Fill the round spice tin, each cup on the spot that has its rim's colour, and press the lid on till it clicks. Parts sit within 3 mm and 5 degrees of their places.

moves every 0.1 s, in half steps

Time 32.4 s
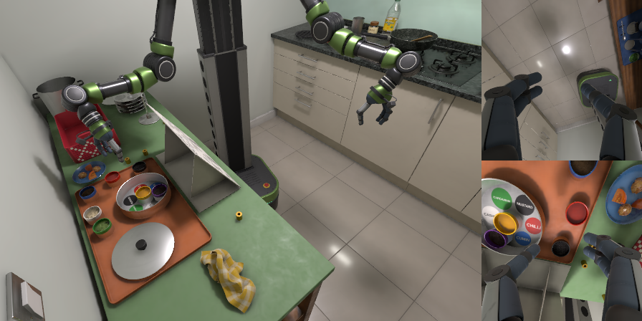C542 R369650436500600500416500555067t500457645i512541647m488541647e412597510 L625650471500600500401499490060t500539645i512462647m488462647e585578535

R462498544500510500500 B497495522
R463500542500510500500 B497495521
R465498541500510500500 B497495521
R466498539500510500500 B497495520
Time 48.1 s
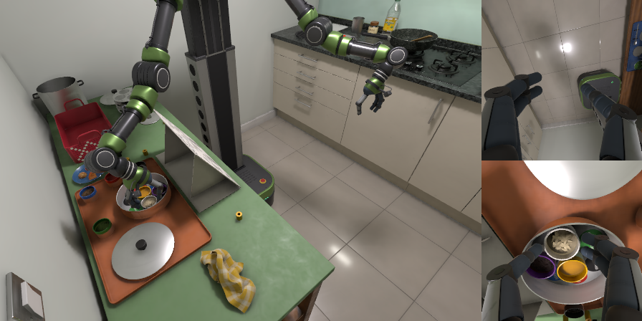C542 R405674399501600500407500463060t500461645i512538647m488538647e416590470 L637660507500600500405500468060t500539645i512462647m488462647e583588560

R477456489500536500500t500496500i500504500m500504500
R474464487500542500500
R474474484500546500500
R474482484500546500500m500502500
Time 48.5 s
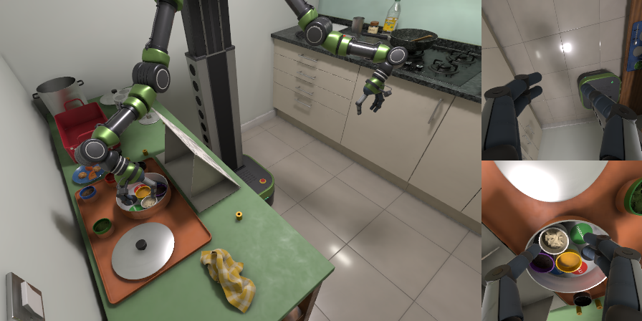C542 R401667396500600500401500485066t500458645i512541647m488541647e415591472 L637660507500600500405500468060t500539645i512462647m488462647e583588560

R473486485500546500500t500499500
R473488485500546500500
R474490487500546500500
R474492487500546500500
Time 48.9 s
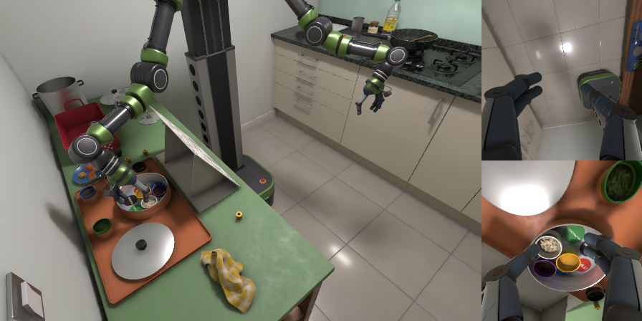C542 R397666394500600500400500509067t500457645i512542647m488542647e413591473 L637660507500600500405500468060t500539645i512462647m488462647e583588560

R474494487499546501500
R473494485499546501500
R474494484499546501500
R474494484500546500500
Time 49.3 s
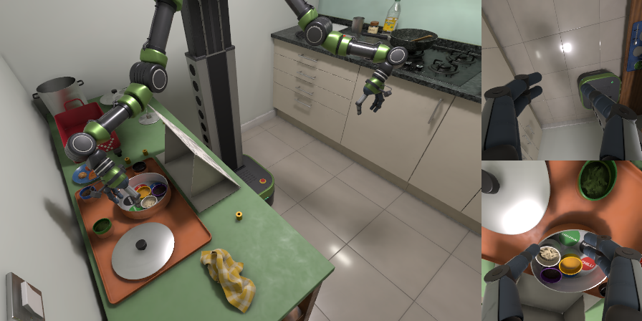C542 R392665390500600500408500539068t500457645i512542647m488542647e412592474 L637660507500600500405500468060t500539645i512462647m488462647e583588560

R473494485500546500500
R473494485500546500500
R473494485499546501500
R473494485499546501500
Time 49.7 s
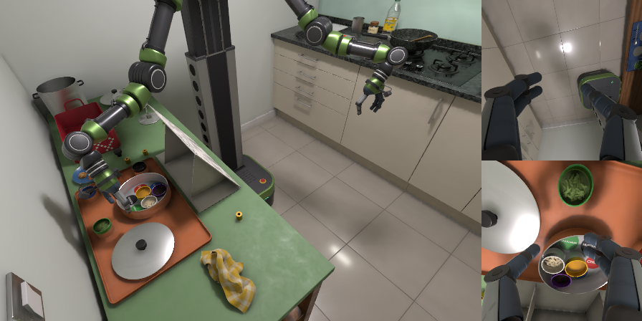C542 R387664387500600501422500563068t500457645i512542647m488542647e411592474 L637660507500600500405500468060t500539645i512462647m488462647e583588560

R474494487499546501500
R475494485499546501500
R474494484500546500500
R474494484499546499500
